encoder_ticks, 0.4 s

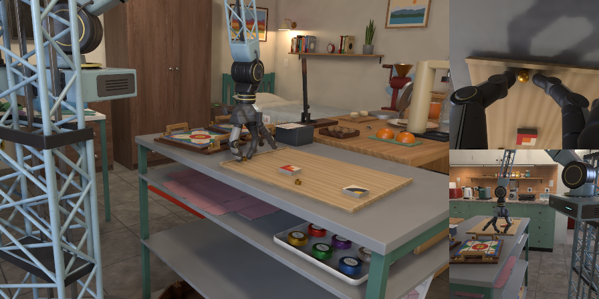R joints 53 44 12 124 -37 14 6, 439 -349 33, 0 -1 -100, 97 -25 0, 26, tips 0 -26 176, 30 124 157, 0 24 178, -30 125 157. Torso joints 658. Camera -655 -899 373, 84 48 -26, 50 -86 3
2654,2552,2188,3464,1627,2213,2121,26,0,-26,176,30,124,157,0,24,178,-30,125,157,658

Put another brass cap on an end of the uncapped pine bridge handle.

2652,2553,2185,3465,1626,2207,2123,1,0,-18,176,30,124,157,0,15,178,-30,125,157,658
